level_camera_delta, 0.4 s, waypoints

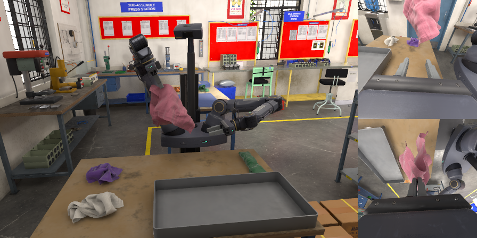R -93 203 1134, 42 91 4, -9 0 100, 3. L 156 461 1152, -97 23 -9, -9 0 100, 45. Base. Camera 665, -1 32 95, 100 3 0

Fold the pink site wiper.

R487489498502501483498 L494494496498500530500 B500500500
